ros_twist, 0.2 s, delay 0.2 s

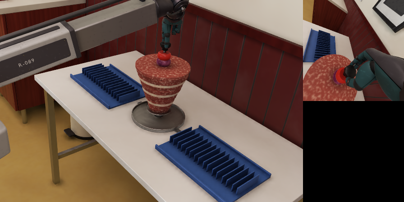R 783 -271 356, 1 -1 -100, 86 51 1, 35, tips 15 19 122, 23 70 123, 7 69 123, -8 28 64, -17 31 56. Base. Camera -418 -869 886, 76 40 -52, 51 -86 7

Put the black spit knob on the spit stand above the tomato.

twist: {linear: {x: 0.000, y: 0.002, z: -0.002}, angular: {x: 0.01, y: 0.00, z: -1.50}}
gripper: {position: 0.020}
thumb: {thumb_x: 0.005, thumb_y: 0.035, thumb_z: -0.012}
index: {index_x: 0.000, index_y: -0.014, index_z: -0.007}
middle: {middle_x: 0.001, middle_y: -0.015, middle_z: -0.001}
ring: {ring_x: 0.000, ring_y: 0.000, ring_z: 0.000}
little: {little_x: 0.000, little_y: 0.000, little_z: 0.000}
cmd_vel: {linear: {x: 0.000, y: 0.000}, angular: {z: 0.00}}
